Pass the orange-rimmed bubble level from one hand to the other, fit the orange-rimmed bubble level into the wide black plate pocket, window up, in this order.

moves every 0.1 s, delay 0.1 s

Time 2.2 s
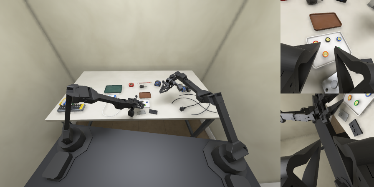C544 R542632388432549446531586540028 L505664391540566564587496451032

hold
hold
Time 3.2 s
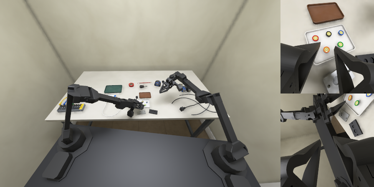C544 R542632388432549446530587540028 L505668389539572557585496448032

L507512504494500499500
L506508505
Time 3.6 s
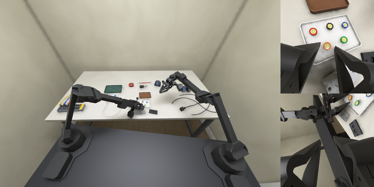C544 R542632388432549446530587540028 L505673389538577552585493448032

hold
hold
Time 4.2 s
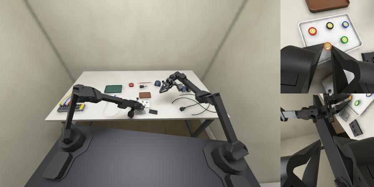C544 R542632388432549446530587540028 L506673389538577552585493448017

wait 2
R496495500500500502500 L506470504502500496500
R493498499499500502500 L509448503505501494500
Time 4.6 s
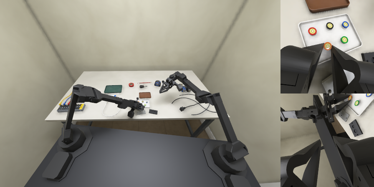C544 R542632388432549446530587540028 L506673389538577552585493448017

R489501498497499501500 L512434500508505492500
R486502497496499501500 L517425496512508489500
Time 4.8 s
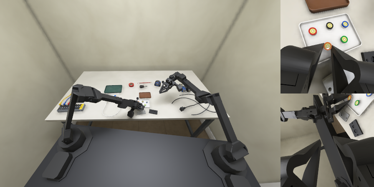C544 R541633388431548445530587539028 L506671389538577552584494447017

R484503496496500501500 L522428488515512488500
R484503495496500501500 L527432482516514488500
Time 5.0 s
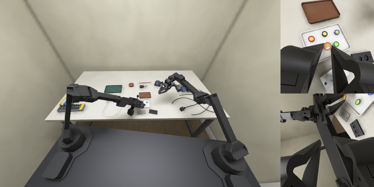C544 R539635387432547444530588536028 L508663389543572554582493443017

R484503494497500501500 L535432478517515487500
R484504493497500501500 L541433477518514488500
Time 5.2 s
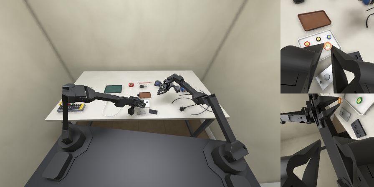C544 R537637386432545442531589533028 L512654386552565556577494436017

R485504493497500501500 L544446476516513490500
R487505493496500501500 L544460477515512492500
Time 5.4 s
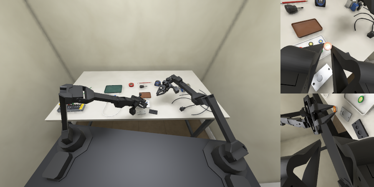C544 R534638385432544441530590532028 L518649382558559557572496431017

R490505494496500500500 L539467481512510493500
R492504495 L531475486509507495500
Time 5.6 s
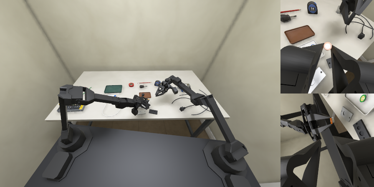C544 R533639385432543440531590530028 L523645379562554557569497428017

L520484491506505497500
hold
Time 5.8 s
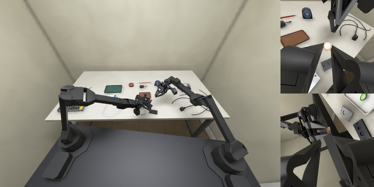C544 R532641384433543440531590529028 L527643377565550557566499425017

R497497499 L507491499
L505492500502500498500
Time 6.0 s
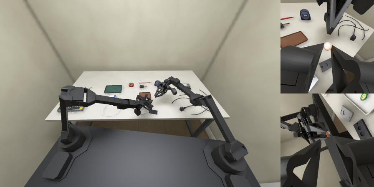C544 R532641384433543440531590529028 L528642376566550556565500424017

hold
hold
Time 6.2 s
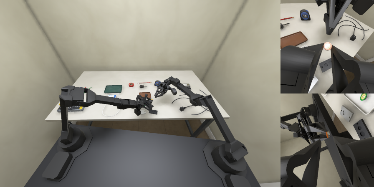C544 R532641384433543440531591529028 L528643376566549557565500424017

hold
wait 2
R496485497503500502500
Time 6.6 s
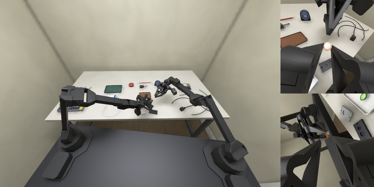C544 R532641384433543440531591529028 L528642376566549557565500424017

R493478494506500502500
R488478489507500502500
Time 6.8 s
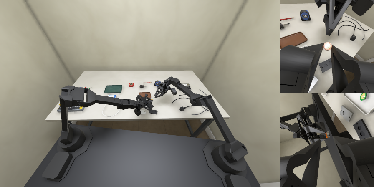C544 R532642384433542439531591528028 L528642376566549557565500424017

R485476486509499502500
R485474487
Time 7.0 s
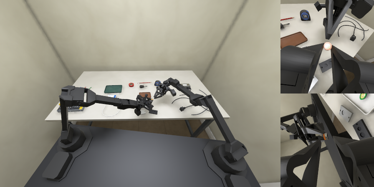C544 R530643382433543440532590529028 L528642376566549557565500424017

R488476489
R492476493
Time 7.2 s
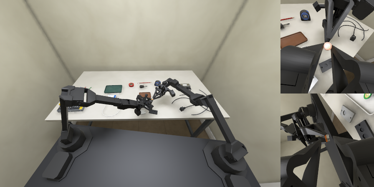C544 R528644380434545440532589531028 L528642376566549557565500424017

hold
hold
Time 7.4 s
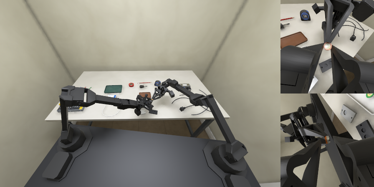C544 R527644379434545440532589531028 L528642376566549557565500424017

hold
R498472500505500503472
hold
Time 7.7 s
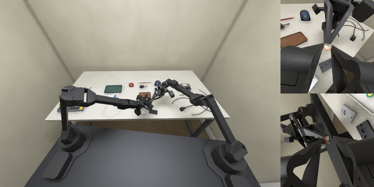C544 R527644379434545440532589531028 L528642376566549557565500424017

hold
hold
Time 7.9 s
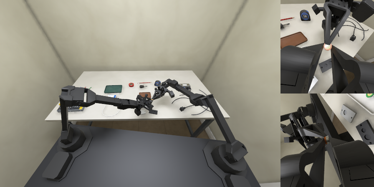C544 R527645379434545440533589531008 L528642376566549557565500424017

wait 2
L504492500501500498513
hold
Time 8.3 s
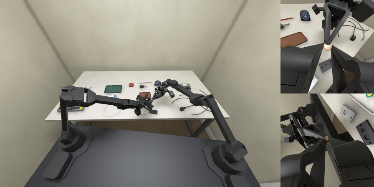C544 R527645379434545440533589531008 L528642376566549557565500424017

hold
hold
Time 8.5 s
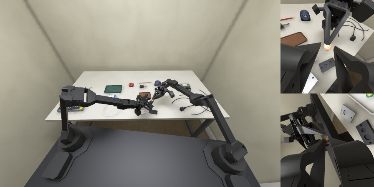C544 R527645379434545440533589531008 L528642376566549557565500424030

R501473502505502503500 L498485496502501498515
R505475506506505501500 L490472489503501498500
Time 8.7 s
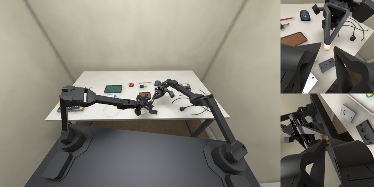C544 R527644379434545440533589531008 L528642376566549557565500424042

R510479510507511499500 L478462478503501497500
R513483512508516497500 L468451468502500495500
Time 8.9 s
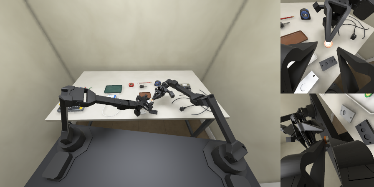C544 R528645379432546443535589530008 L526643374565550557565502424045

R514489512508520495500 L462449461502499494500
R515494511508522494500 L458456458501499495500
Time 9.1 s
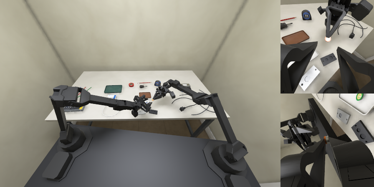C544 R530647381429550451541587528008 L520638368566550557565501424045

R516499511508523493500 L460463461
R517503510508523493500 L467469469
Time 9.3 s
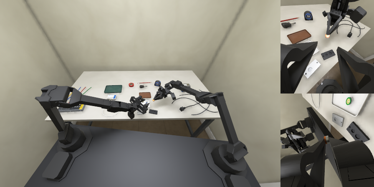C544 R532650382427553457547585525008 L516635363565550557565501424045

R516505510508523493500 L477474479
R514506510508524493500 L487479488
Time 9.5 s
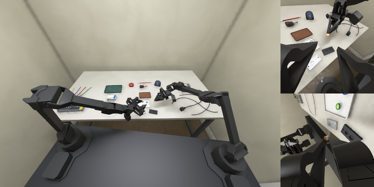C544 R535655383425559470556581519008 L510633358566549557565501424045

R512507510508524493500
R509508508507524494500 L497482497
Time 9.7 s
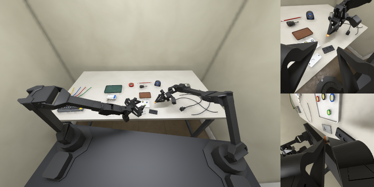C544 R537659384425563478561578515008 L509633357565549557565501424045

R507507507507523494500
R504504505507521495500
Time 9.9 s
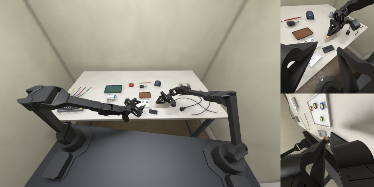C544 R539664385426566488566575508008 L509633357565549557565501424045

R504506504505516496500
R504513502503510497500
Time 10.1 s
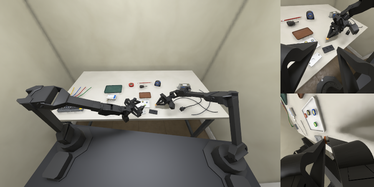C544 R541670385429570499570571501008 L509633357565549557565501424045

R503515501501506498500
R502512501
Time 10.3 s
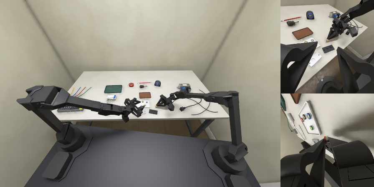C544 R541672385430571501571570499008 L509633357565549557565501424045

R501510500500501500500
hold
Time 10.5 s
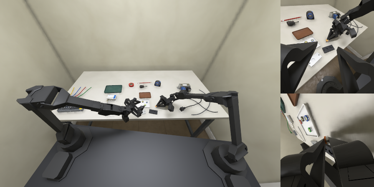C544 R542674385431572502572570498008 L509633357565549557565501424045

hold
hold
